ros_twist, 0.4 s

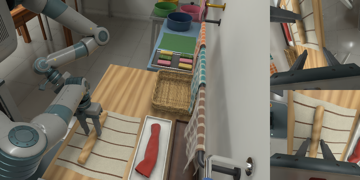R 467 -9 858, 14 0 -99, 99 1 14, 48. L 351 149 863, 72 0 -70, -70 0 -72, 68. Base. Camera 764 -516 1616, -17 73 -67, 97 25 3

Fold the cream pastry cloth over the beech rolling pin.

right_twist: {linear: {x: 0.000, y: 0.000, z: 0.080}, angular: {x: 0.00, y: 0.00, z: 0.00}}
right_gripper: {position: 0.048}
left_twist: {linear: {x: 0.000, y: 0.000, z: 0.000}, angular: {x: 0.00, y: 0.00, z: 0.00}}
left_gripper: {position: 0.068}
cmd_vel: {linear: {x: 0.000, y: 0.000}, angular: {z: 0.000}}
